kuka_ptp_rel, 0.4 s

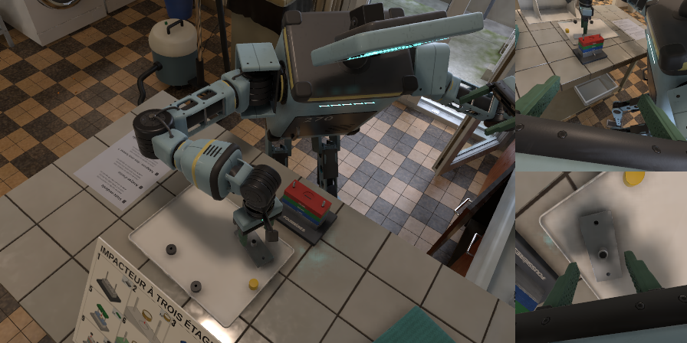R joints 123 61 -86 113 -85 96 28, 465 -305 64, 0 1 -100, 40 -92 0, 64. L joints 60 64 19 123 -40 92 -25, 316 283 286, 5 -89 -45, -100 -4 -3, 110. Torso joints 390. Base. Camera 949 -439 950, -60 15 -78, 16 98 6

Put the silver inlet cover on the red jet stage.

R: PTP_REL {A1 -0.33, A2 0.17, A3 -0.16, A4 -0.18, A5 -0.42, A6 -0.24, A7 -0.08}
L: PTP_REL {A1 0.06, A2 0.03, A3 -0.10, A4 0.00, A5 -0.01, A6 -0.05, A7 0.00}
